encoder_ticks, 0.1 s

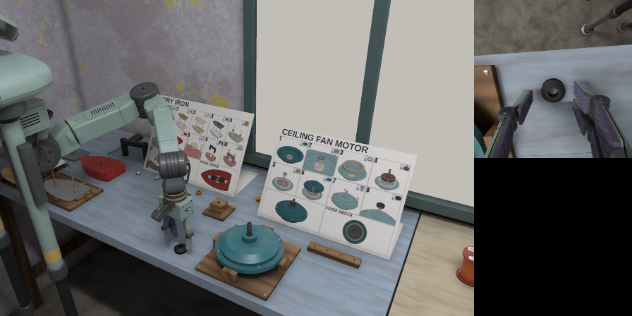R joints 23 104 95 114 79 80 50, 309 -444 820, 0 0 -100, 8 100 0, 56. Torso joints 619. Base. Camera -387 -1060 1569, 76 45 -47, 51 -86 -2
2305,3231,3128,3342,2946,2957,2615,56,619,0,0,2048

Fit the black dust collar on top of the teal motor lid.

2308,3219,3147,3344,2967,2943,2611,56,619,0,0,2048
